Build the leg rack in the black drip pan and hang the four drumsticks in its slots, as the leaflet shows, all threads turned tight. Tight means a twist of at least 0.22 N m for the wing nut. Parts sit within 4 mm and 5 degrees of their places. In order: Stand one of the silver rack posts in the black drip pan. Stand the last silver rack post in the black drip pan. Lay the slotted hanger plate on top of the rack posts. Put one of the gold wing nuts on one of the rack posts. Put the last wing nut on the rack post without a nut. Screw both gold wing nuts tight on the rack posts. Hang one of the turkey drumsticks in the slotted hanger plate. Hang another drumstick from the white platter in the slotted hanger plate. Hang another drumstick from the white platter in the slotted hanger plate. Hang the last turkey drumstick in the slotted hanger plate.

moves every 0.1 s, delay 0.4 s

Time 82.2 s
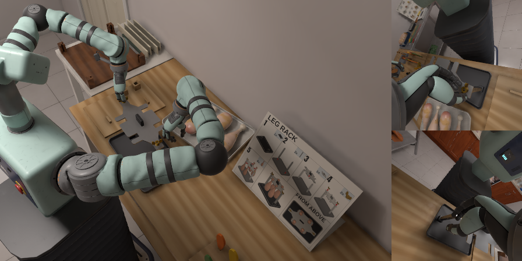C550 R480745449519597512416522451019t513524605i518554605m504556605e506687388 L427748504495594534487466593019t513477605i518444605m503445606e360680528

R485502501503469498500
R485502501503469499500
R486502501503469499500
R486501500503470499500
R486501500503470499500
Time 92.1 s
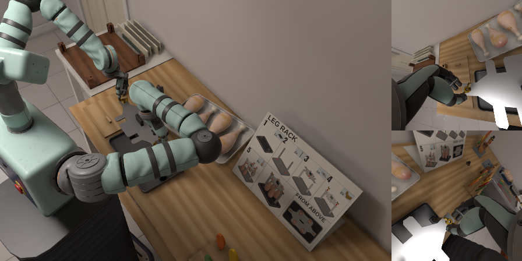C550 R465749452477594525564534431019t513523605i518555605m503555605e504697401 L426749505490594467472466410018t512476604i518445605m503445606e369651512

R496515497501540501500 L503515497500539500500
R496510497500551500500e500501501 L503510498500550499500
R496502497500556500500 L502503498499556499500
R496499498500558500500 L501499498500558500500
R495499498500558501500 L500498497500558499500
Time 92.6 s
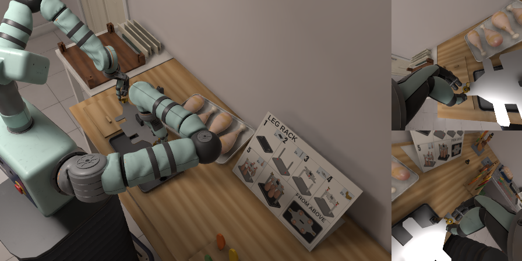C550 R464752452483594530548535419019t513523605i518555605m503555605e503697402 L427752504482594470453466419018t512476604i518445605m503445606e367657516

R496499499500558501500 L500499496500558499500i500500501
R496499499500557500500t501501500 L500499496500558500500
R496498500500557500500 L499499496500558500500
R497499501500558500500t501502500 L498499496500558500500
R497499502501558500500m500499500 L497499497500559500500
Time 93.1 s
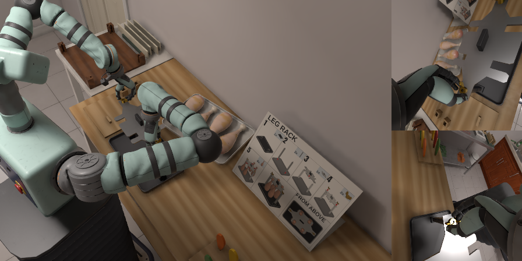C550 R463754451521594528443535426020t512523605i518555605m504556605e504694399 L428754504466594504407466511019t513477605i518444605m503445606e359669525

R497498502501557501500 L497499497500559500500t498500500i501501499e513517501
R498498502501557501500t501502499 L497499497500558500500i501502499
R499499502500558500500 L496499498500558500500
R500499503500558500500t502502499m500498500 L496499499501558499500t498499500
R500498503501558501500 L496499500501558499500e514507497
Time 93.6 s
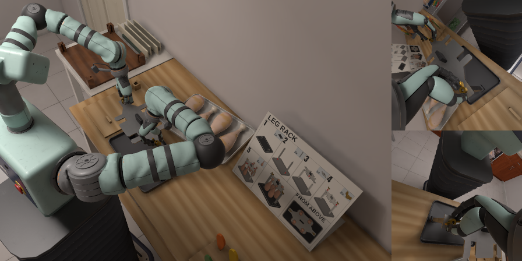C550 R462754451535594498407535508020t512523605i518555605m504556605e506690391 L428754504485594531459466585020t513477605i517444606m503445606e361682528

R500498502501558501500 L496499500501558500500
R500498501500550500500 L497498500501550500500
R499495500500510500500 L499495499500509500500i499502500
R497490498500467500500t501502500 L501491499500466500500
R497487496501447499500 L501487499499448498500i499501500
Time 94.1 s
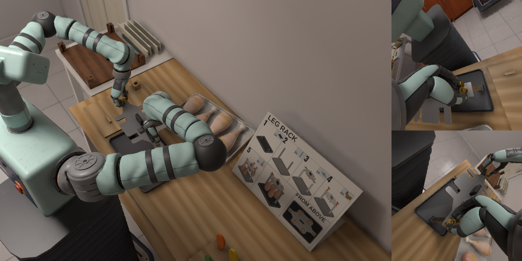C550 R462754452513594469464534587019t513523604i518555605m504555606e505683387 L427754503522594527557466574020t513477605i518445605m503445606e367687527

R497485496502442498500t499500501m500501500 L501485499498445496500t501500500i500499500
R498488495502441497500t499499501 L501487500498445494500e479485502
R499492495502442498500t499499500 L501492501499446493500
R500496496501443499500 L501495501500445496500
R501498497500443499500 L502497501500444499500
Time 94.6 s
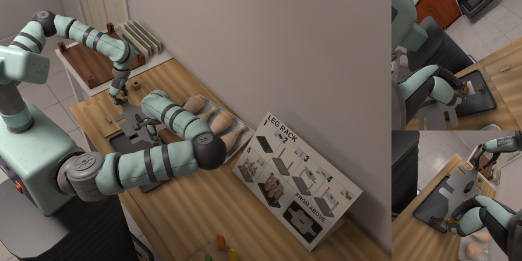C550 R462750451522594475443534575017t514525604i518555605m504554606e506683387 L427750503516594531535465587018t511476605i517446605m503445606e363684528

R502499497500443500500 L502499501500443500500
R503499497500443500500 L501499501500443500500
R503499498500443499500 L500498501500443500500e506474490
R503499498500443499500 L499498502500443499500
R503499499500443499500 L499498502500444499500
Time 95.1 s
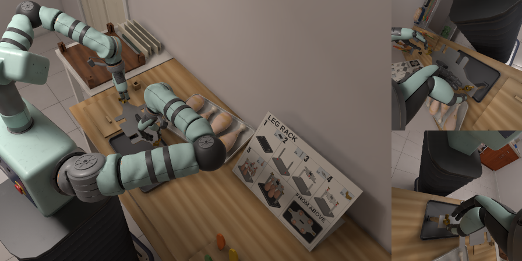C550 R462747451533594511407534484018t513524604i518555605m504555606e506689391 L428747504486593533439466572019t512476605i518445605m503445606e356674527

R503499501500444499500 L498499501499445500500
R502498502500444498500 L498499501499454499500
R501499502500444497500 L499498501498465498500
R501503502501445496500 L498498501497469498500e508490492
R500507502502452497500 L497499501497470498500
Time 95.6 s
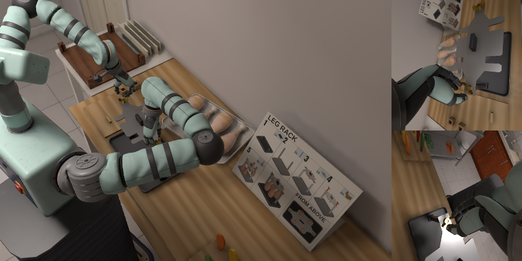C550 R464747451505594535472535410019t513524604i518555605m504555606e504692398 L427747504465593503408466481019t513476605i518445605m503445606e361661521

R499512499501489498500 L497501500498471498500
R498516497500529499500e499509503 L498502499499471498500
R498511497500549500500e499502502 L498503499499470497500
R497503497500556500500e501495498 L498504500499476497500
R496499497500559500500 L499510500499504498500
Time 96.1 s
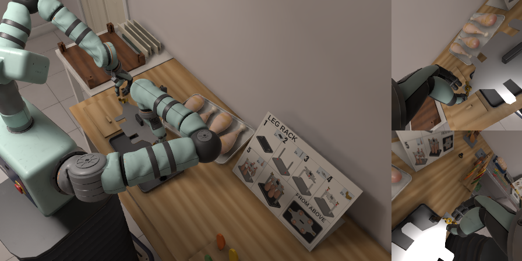C550 R464751452480594528553535423019t513524604i518555605m504555606e504698401 L427748505476594475442466426019t513476605i518445605m503445606e365655516

R495498498500558500500 L501515499499533500500
R495498500500558500500 L501511498500550500500
R495499500500558500500m500499499 L501503498500556499500
R496499501501557500500t501501500 L501499498500558499500
R496498501501557500500 L501498497500558500500
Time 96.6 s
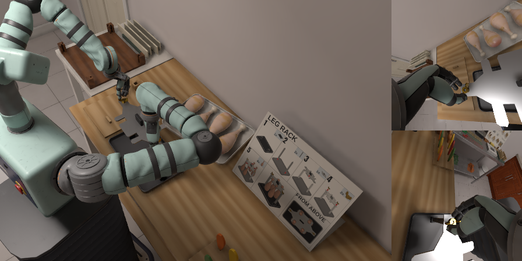C550 R464754451511594533470535411020t512523604i518555605m504556606e504696400 L427752504483594470453466418019t513476605i518445605m503445606e366658518

R497498501501558501500t502501500 L501499496500558500500
R498499502501558501500 L500499496500558499500
R498499502500557501500m499498500 L499499496500559499500
R499498503500557500500 L498499496500559500500
R500498503500558500500 L497499496500558500500t498499499e508518503
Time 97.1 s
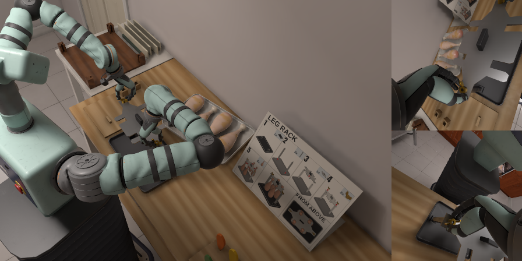C550 R463754451535594505407535487020t512523604i518555605m504556605e506693392 L427754504465594500406465501020t514477605i518444605m503445606e359671526

R500499502501558501500t502502500 L497499497500558500500
R501499501501558500500 L497499498501558500500i501501500
R501498501500550500500 L496499498501559500500
R499494500500510500500 L496499498500558500500i500502500
R496490498500467500500 L496499499500558500500t498499500e514506497
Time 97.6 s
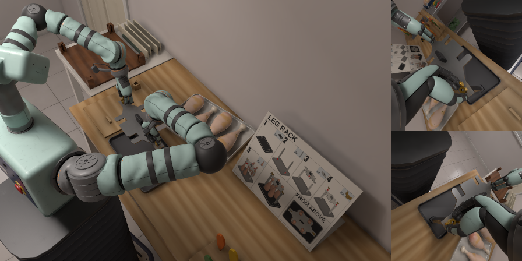C550 R462754452520594472446535577020t512523605i518555605m503555605e506686387 L428754504485594530459466585020t513477605i518444605m503445606e361682528

R496487496501446499500 L496498500501558500500i500502499
R498485495502442498500t499500500m501500500 L497498500501550500500i500501499
R499488495502442498500t499499500m501501500 L499494499501509500500
R499492495502442498500 L501490499500466499500
R500495496501442499500 L501487499499448497500
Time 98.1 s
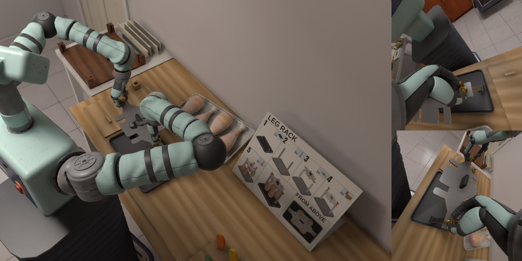C550 R462751452515594469460534585018t514524605i518555605m503554605e506685387 L427754503521594526557466574020t513477604i518445606m503445606e367688528

R500498497500442499500 L501486500498445496500t501500500i500499501
R501499498500443499500 L501488501498445494500e477486503
R502499498500443500500 L501492501499445493500e479484501
R502499498500444500500 L501495500500445496500
R503500498500444499500 L501497500500444499500
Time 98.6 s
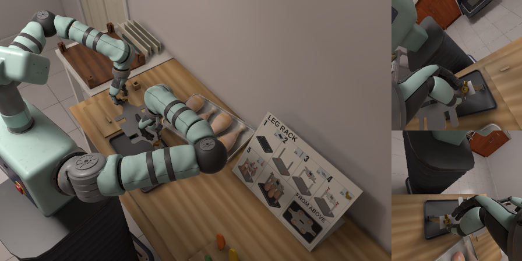C550 R463747450534594504406534504019t513524605i518555605m504555605e506689390 L428750503516594531535465587018t511476604i518446605m503445606e363684528

R504499499500443499500 L502498501500444499500
R503498500500443499500 L501499501500444499500
R503498501500444498500 L500498501499443500500
R502499502500445497500 L500498502499443500500
R501503502501445496500e499516506 L499498502500443500500
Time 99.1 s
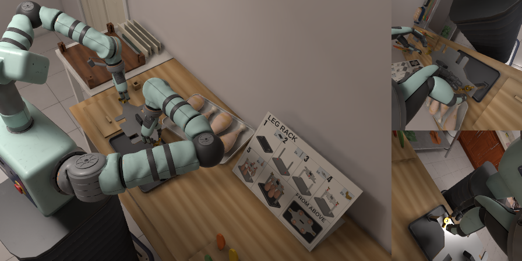C550 R464747451512594533453535419019t513523605i518555605m504555605e505693397 L428747504486593533439465571019t512476604i518445606m503445606e356674527

R500506502502449496500 L498499501500445500500
R500504501501469498500 L499498501499454499500e514482488
R500500499500490499500e500501500 L499498501498464498500
L498499501497470498500
L497499501497471498500
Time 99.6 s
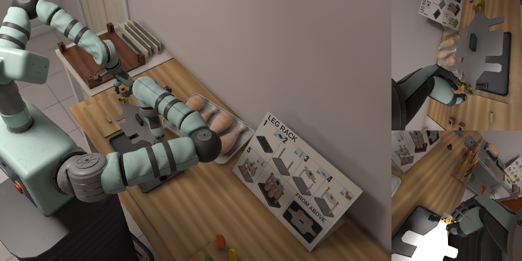C550 R464748452481594529550535421019t513523605i518555605m504555605e504699401 L427747505464593503408466481019t512476604i518445606m503445606e361662522

L497500500498470498500
L497503499499470498500
L498503499499471497500
L498503499499473497500
L498501500499483498500
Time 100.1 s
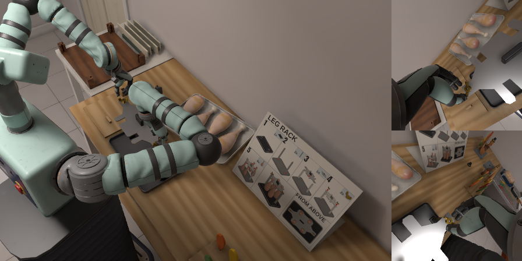C550 R464749452477594525564534431019t513523605i518555605m504555605e504699401 L427748505476594475442466426019t512476604i518445606m503445606e364657517

R499499500
hold
hold
R498508498501519500500 L500508499500521501500
R498516496501540501500 L502516498500542501500
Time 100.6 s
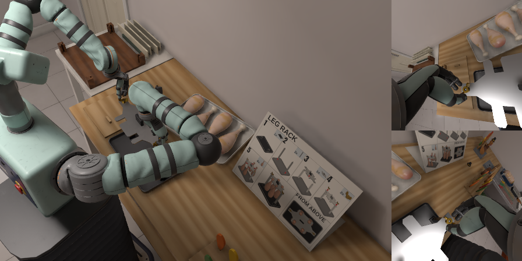C550 R464749452477594525564534431019t513523605i518555605m504555605e504699401 L427749504491594467472466410019t512476604i518445606m503445606e367654515

R498511497500551501500 L503511498500552500500e488524517
R497502498500556500500 L502503498500556499500e484520515
R495499497500558500500 L501499497500557499500
R495498497500558500500 L500498496500558500500
R495498499500557501500m499499500 L500499496500558500500i500501499
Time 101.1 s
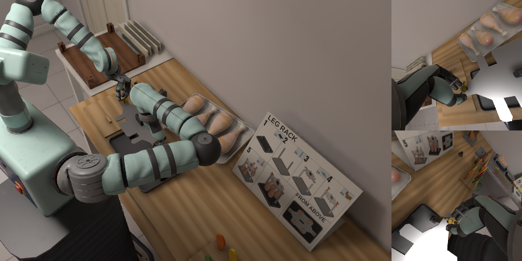C550 R464754451488594533532535412019t513523605i518555605m504555605e504699401 L427754504477594474439465429019t512476604i518445606m503445606e364662520

R496499500500557501500t500501500 L500499496499559500500
R496499500500558501500 L499499496499559500500
R496499501500558500500m500498500 L498499497500558500500
R497499502500557500500 L497499497500558500500
R498498502500557500500m500498499 L497499497500559500500
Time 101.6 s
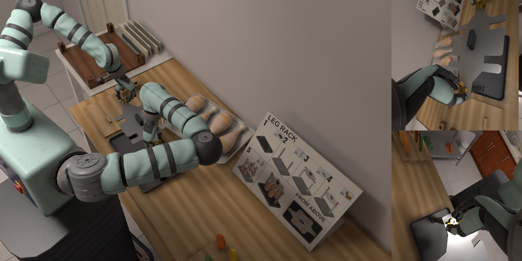C550 R463754451524594525435535432020t513523605i518555605m504556606e505695397 L428754504466594508409465521019t513477604i518444605m503445606e359674527

R498498502501557501500 L497499497500558500500e514514500
R499499503501558501500t501502499 L496499498500558500500
R499499502500558500500 L496499498500558500500t498499500i500502500
R500498502500558500500 L496498499500558500500
R500498502500558500500t501502499 L496498500500558500500e512505497
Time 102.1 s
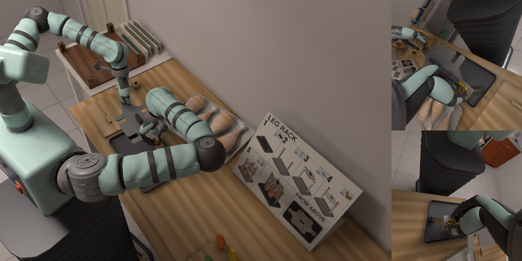C550 R462754451533594490410535527020t512523605i518555605m503556606e506691389 L428754503492594534479465592020t513477604i518444605m503445606e362685529

R500498502501550500500 L496498501500550500500e510502497
R499494500501510500500t501503500 L499495500501509500500
R497490498500468500500t501504500i500499500 L501491498501466500500i501502500
R497490497500459499500t501509498i500495499m500497499 L502487498500447499500i501501500
R498491497502466498500t500499500i500501500m500501500 L502485500499444498500t501500500i500499500
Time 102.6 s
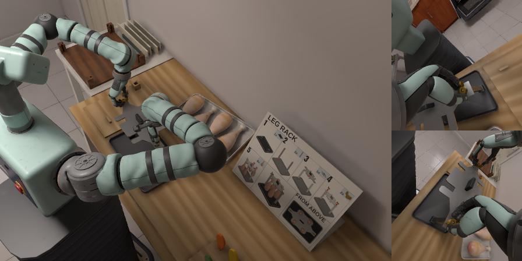C550 R462754452507594466482535592020t512523604i518555605m503556605e505684388 L427754503526594522572466561020t513477605i517445605m503445606e368689527

R498491497502469498500 L501488500499444497500
R498492497502470497500i500503501m500502501 L501492501500445496500
R498494498502471497500t500497501 L501495501500444498500e486483499
R499495497502471498500 L501497501500444499500
R500496496502471499500 L502499501500444500500
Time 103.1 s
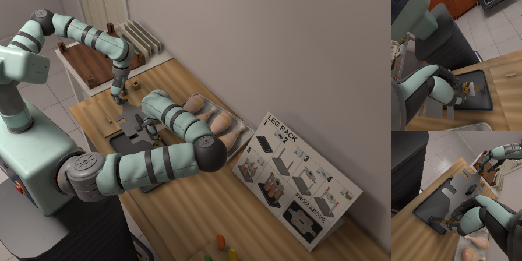C550 R462750451523594475443533575013t513528603i518553605m503554604e506685386 L428749503508594534516466593018t512476605i518446605m503445606e362683528

R500496497503469499500 L501499502500443500500
R501497497502459499500 L500498502500443500500
R502499496500448499500 L499498502500443499500
R502499497500444499500 L498498502500443500500e510473487
R502499498500443500500 L498499502500443500500
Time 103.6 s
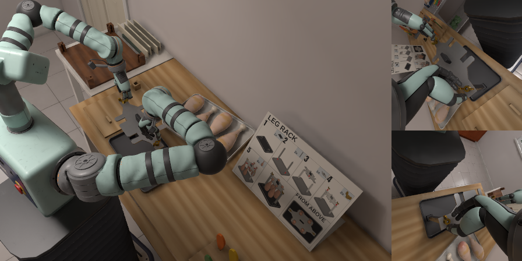C550 R462748451535594497412534534019t513524604i518555605m503555605e506687386 L428748504475594525426465557019t513476605i518445605m503445606e357672527

R503499498500443500500 L498498502499443499500
R503499499500443499500 L497499501498442498500
R503498500500444499500 L496502500498442498500
R503498501500444499500 L496507500499449498500
R502499502500445497500 L498513500500486498500
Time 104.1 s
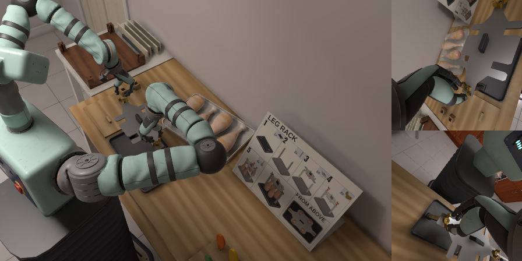C550 R463747450521593529424534445019t513523605i518555605m503555605e506692392 L427748504467594490415465461019t513476605i518445605m503445606e361659520

R501500502501446494500 L501516499500528499500
R499502503502446493500 L501510499500549500500
R498506503503453494500e498519506 L501503499500556500500
R499512500502490496500 L501499498499558500500
R499516497501529498500 L501498496499558500500
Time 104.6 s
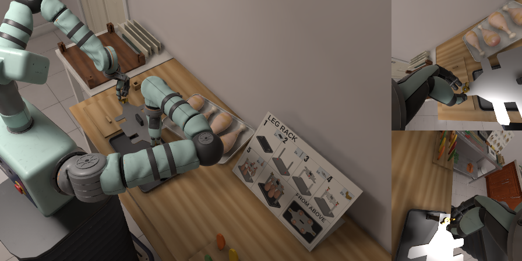C550 R464747451487593533512535407019t513523605i518555605m503555605e504694400 L427752504483594470453466418019t513476605i518445605m503445606e366658518

R498511496500549500500 L501499496500558499500
R497503496500556500500 L500499496500558499500
R496499497500558500500 L499499496500558500500i500501500e501522507
R495498498500558500500 L498499496500559500500t498499500
R496498499500558501500e503499490 L498499496500559500500
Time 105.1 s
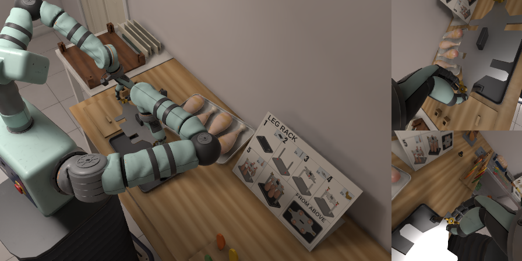C550 R464754451492594533523535409019t513523605i518555605m503555605e504699402 L427754504465594504407465511020t514477605i518444605m503445606e359671526

R496499500501558501500 L497499496500558500500i500502500
R496499500500558500500 L497499497500558500500t498499499
R496499501500557500500m500498499 L497499498500558500500i501501500
R497499502501557500500 L496499498500558500500e516508497
R497498502501558501500t501501500 L495499499500558500500
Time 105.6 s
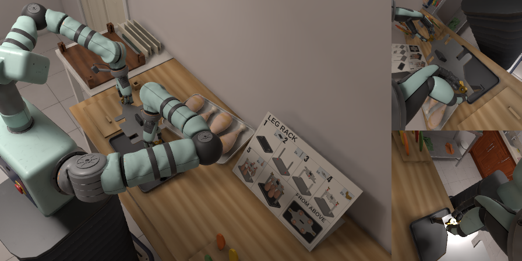C550 R463754451524594525435534432020t512523605i518555605m503556606e505696397 L428754504485594531459465584020t513477605i517444605m503445606e361682528

R498498502500558501500 L496499500501558500500t499498500
R499498502500557500500t501502500 L497498500501550500500
R499498503500558500500 L498494500500509500500
R499499503501558501500t501502499 L500490499500466500500
R500498503501558500500m500498500 L501487499499448498500
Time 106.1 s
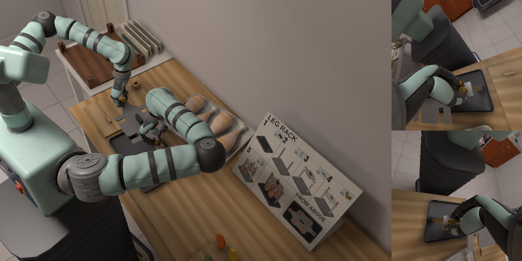C550 R462754451533594490410534528020t512522605i518555605m504556605e506691389 L427754503521594527557466574020t512477604i518445606m503445606e367688528

R500497502500550500500m500498500 L502486499498445495500t501500500i499500500e481487503
R499494500500509500500t501502500 L501488500499445494500e477486503
R497491498500468500500t502502500m500497499 L501491501500445494500t501501500e478487502
R497490497501459499500t501501500m500498499 L501495501500445496500e485484499
R498490497502465498500t500499500m500501500 L502497501500444498500
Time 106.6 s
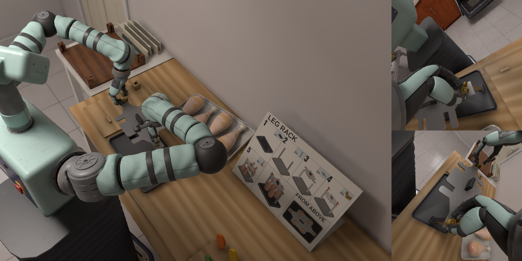C550 R462754452507594467482534592020t512523604i518555605m504556606e506685388 L427750503516594531536465587018t512476604i518445606m503445606e363684528

R499491497502469497500 L502499501500443499500
R499492497502471497500 L501499501500443500500
R499494497502471498500 L500498502500443500500
R499496496502471498500 L500498502500444499500
R499496496503470498500 L499498501500443499500
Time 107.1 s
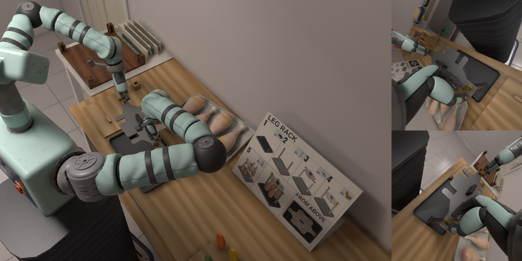C550 R462750451523594475443534575018t513524604i518555605m504554605e506686386 L428748504485593533439465572019t513477604i517445606m503445606e356674527

R500496497503468499500 L498498501500445500500
R501497496501459499500 L498498501499454499500
R502498496500449499500 L499499501498464498500e509487491
R502499498500445500500 L498499502497470498500
R502499499500444500500 L497499502497471498500
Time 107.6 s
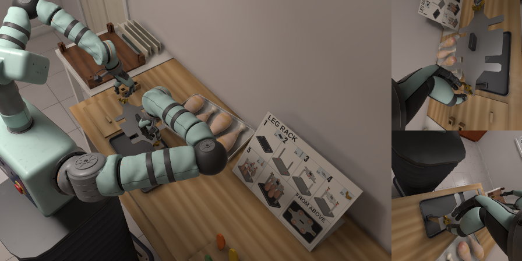C550 R462748451535594497412534534019t513523604i518555605m504555605e506688386 L427747504464593503408466481019t513477604i517445606m503445606e361662521

R502499499500443499500 L497501500498470498500
R503499499500443499500 L497502499499470498500
R503499500500443499500 L497503499499471497500
R502499501500444499500 L497503499499473497500
R501498502500445497500 L498501500499483498500
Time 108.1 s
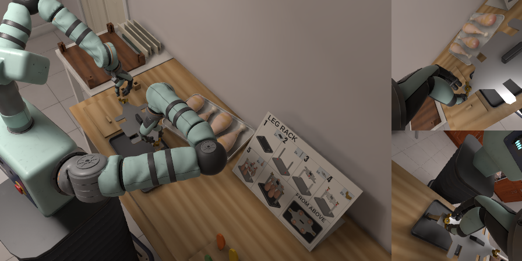C550 R463747450521593529423534446019t513523604i518555605m504555605e506693392 L427748505474594477438466429019t513477604i517445606m503445606e365656517

R501499502501446494500
R500502502502446493500
R500505502503450494500
R500504501502470496500
R499501500501490498500
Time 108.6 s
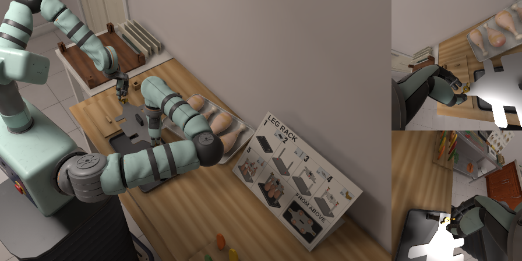C550 R464747451487593533513535407019t513523604i518555605m504555605e504695400 L427750504490594467472466410019t513477604i517445606m503445606e368654515

R499499499
hold
R499500499500504500500e500504500 L499500499500503500500
R499508498500521500500e499506502 L500508499500520500500
R498515498500540500500 L502515498500539500500
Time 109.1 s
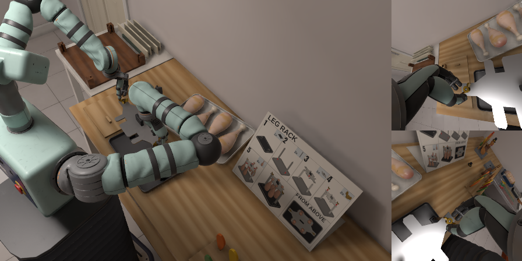C550 R464749452477594525565534432019t513523604i518555605m504555605e504699401 L427750504490594467472466410019t513477604i517445606m503445606e368654515

R497510498500551500500 L502511498500550500500
R496502498500556500500 L502503499500555500500
R496499497500558500500 L501499498500557499500
R496498497500558500500 L500499496500558499500
R495498498500557501500e503499490 L500499496500558500500i501500500
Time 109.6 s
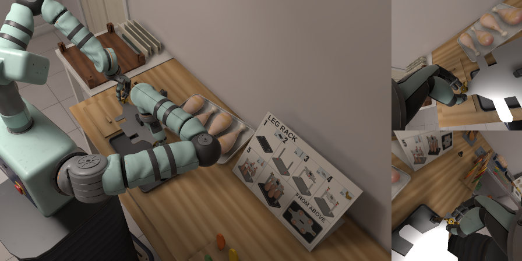C550 R464754452489594533531535411019t513523604i518555605m504555605e503699402 L427754504477594474439465429019t513477604i517445606m503445606e364662520

R496499500500558501500t500501500 L500499496500559500500t499499500
R496499501500558500500 L499499496500559500500
R497499501500557500500 L498499496500559500500t498499500
R497499501501557500500m499498500 L498499496500558500500e509520503
R497499502501558500500t501502500 L497499497500558500500e512516501
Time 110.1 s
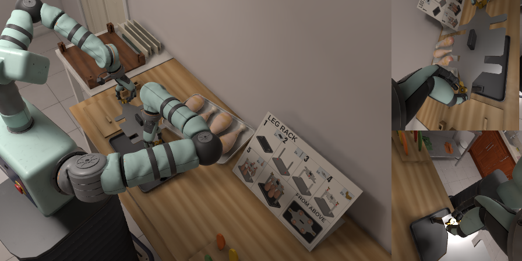C550 R463754451524594525435534432020t513523604i518555605m504556605e505696397 L428754504466594508409465521020t514477605i518445606m503445606e358674527

R498499502500558501500 L497499497500558500500i500501499
R499498503500558501500 L497499498500558500500t498499500
R500499503500557500500t501502500m500498499 L496499499500558500500
R500499502500557500500 L496499499501558500500e514507497
R501498502500558500500 L496499500501558500500t498498499e512505497
